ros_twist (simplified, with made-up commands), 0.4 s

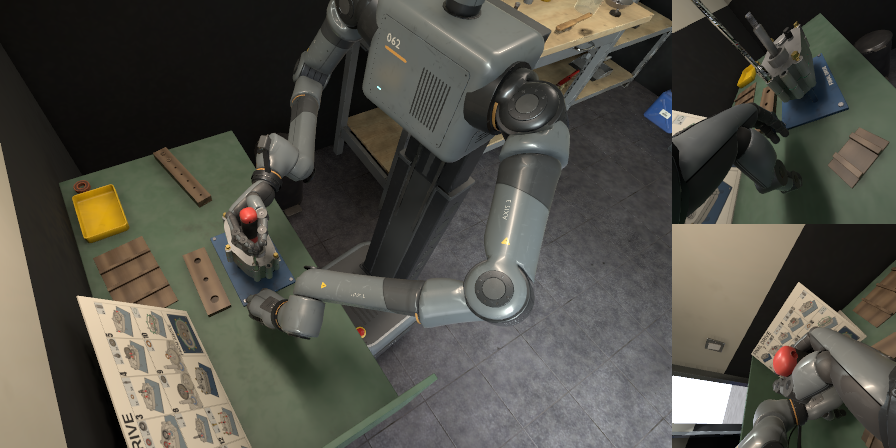R 505 15 1134, 29 96 1, 89 -26 -36, 5, tips 16 35 124, 24 55 125, 6 56 125, -14 62 121. L 514 71 880, 0 0 -100, -22 97 0, 58, tips 16 -9 124, 27 -84 125, 6 -84 125, -13 -40 67. Base. Camera 698 392 1807, -42 -39 -82, -77 62 10

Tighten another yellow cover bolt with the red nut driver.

right_twist: {linear: {x: -0.036, y: 0.013, z: 0.004}, angular: {x: -0.04, y: -0.39, z: 0.67}}
right_gripper: {position: 0.028}
right_thumb: {thumb_x: -0.001, thumb_y: -0.024, thumb_z: 0.000}
right_index: {index_x: 0.003, index_y: 0.028, index_z: 0.000}
right_middle: {middle_x: 0.000, middle_y: 0.027, middle_z: 0.000}
right_ring: {ring_x: -0.002, ring_y: 0.016, ring_z: 0.000}
left_twist: {linear: {x: 0.000, y: 0.000, z: 0.000}, angular: {x: 0.00, y: 0.00, z: 0.00}}
left_gripper: {position: 0.058}
left_thumb: {thumb_x: 0.000, thumb_y: 0.000, thumb_z: 0.000}
left_index: {index_x: 0.000, index_y: 0.000, index_z: 0.000}
left_middle: {middle_x: 0.000, middle_y: 0.000, middle_z: 0.000}
left_ring: {ring_x: 0.000, ring_y: 0.000, ring_z: 0.000}
cmd_vel: {linear: {x: 0.000, y: 0.000}, angular: {z: 0.000}}
